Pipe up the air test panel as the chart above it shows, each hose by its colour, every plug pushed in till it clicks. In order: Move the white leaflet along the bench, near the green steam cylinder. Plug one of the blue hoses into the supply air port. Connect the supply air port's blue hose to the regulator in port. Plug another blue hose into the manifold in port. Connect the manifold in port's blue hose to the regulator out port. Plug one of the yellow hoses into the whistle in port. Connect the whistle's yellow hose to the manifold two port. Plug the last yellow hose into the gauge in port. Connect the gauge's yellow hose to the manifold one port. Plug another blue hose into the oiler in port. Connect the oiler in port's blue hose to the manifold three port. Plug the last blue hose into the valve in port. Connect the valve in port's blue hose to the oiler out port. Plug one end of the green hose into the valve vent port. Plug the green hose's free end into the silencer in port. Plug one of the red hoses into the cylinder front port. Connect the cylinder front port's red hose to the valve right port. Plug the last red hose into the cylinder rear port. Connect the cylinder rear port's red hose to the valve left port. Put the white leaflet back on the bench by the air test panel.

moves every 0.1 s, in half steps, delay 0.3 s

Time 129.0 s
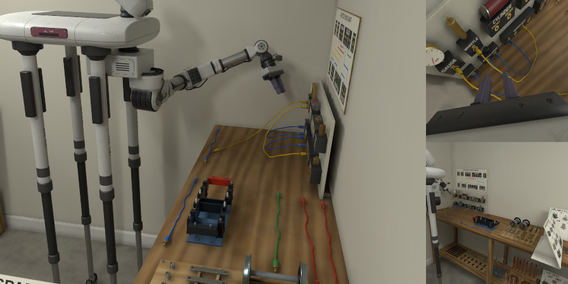C522 R578623706538580454422501437025e476612716

R420530456498556501500
R420536459497556502500e470510509
R422540459497554502500e460486513
R423544464498554501500e460474513
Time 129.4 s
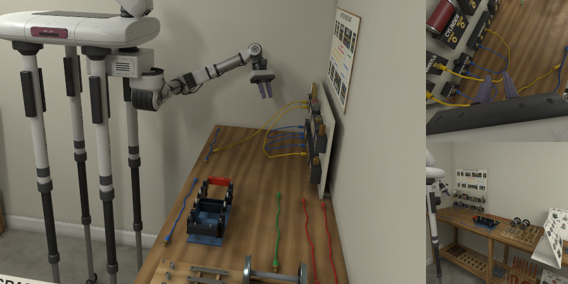C522 R563628698521579442405501468025e471619718

R424548465498554501500e466466511
R428550467497554502500
R429552469497554502500e483464504
R432556470498554501500e481454504
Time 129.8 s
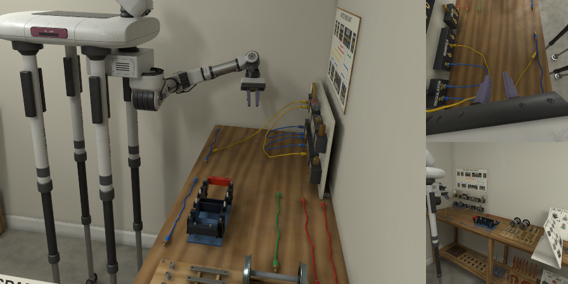C522 R546637690496579438400501507025e463615721

R430556474498554501500e488452501
R433560474497554502500e499468498
R437560476500552503500e505470497
R447562481500546503500e508488497
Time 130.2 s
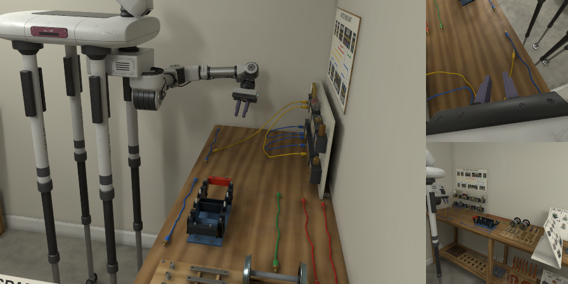C522 R530650683469578445413501550025e459608721

R461562486498536501500
R477554492500522500500
R490542497
R497526500
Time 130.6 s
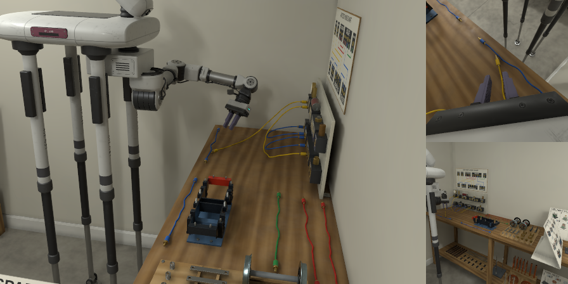C522 R520663679453577456432500574025e460606721

R500514500
hold
hold
hold
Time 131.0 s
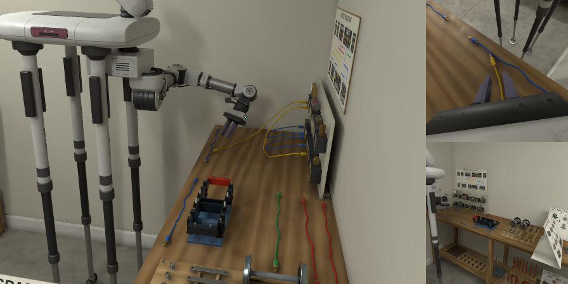C522 R519668679452577458433500575025e460609721

R491510487500496500496
R480522472500490500500
R471530462498486501500
R467534457498484501500
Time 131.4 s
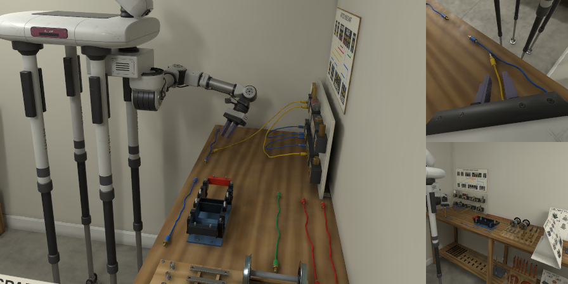C522 R518669678453577457433500574025e460610721

R468536459500484500500
R473536465500488500500
R482532478
R492526489500496500500
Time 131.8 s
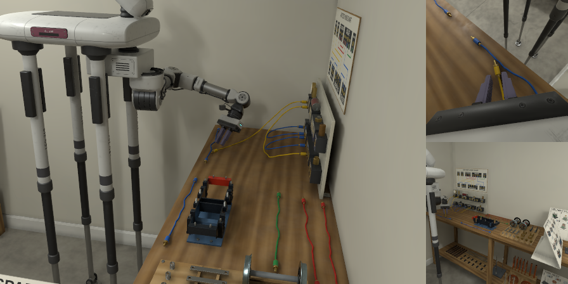C522 R512677669458577452425500566021e453614723

R498520497500498500500
R500512500
R498512501500500500479
hold
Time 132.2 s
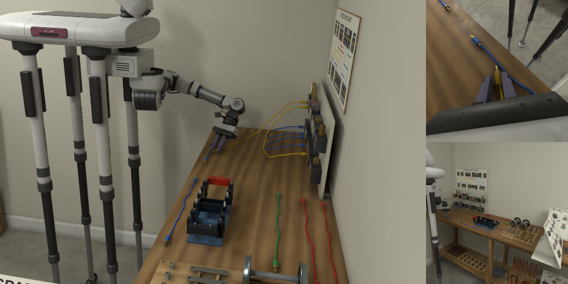C522 R509682666459577450423500563021e451617723

hold
hold
hold
hold
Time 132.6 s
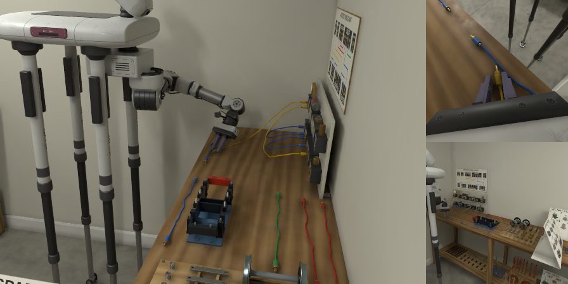C522 R510682666460576450422501563013e451617723

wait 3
R499512498e499522498
Re493542497
R499510498e492550496
R499498498e493528497
